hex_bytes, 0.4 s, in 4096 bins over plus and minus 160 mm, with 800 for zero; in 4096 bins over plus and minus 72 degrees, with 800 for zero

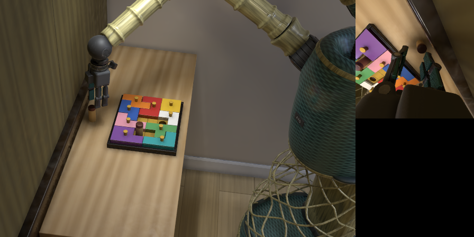R -221 1178 1454, -6 100 -1, -53 -2 85, 42. Camera 1291, 5 65 76, 100 -7 0

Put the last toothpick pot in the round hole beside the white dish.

7F98098837D5825B479F9
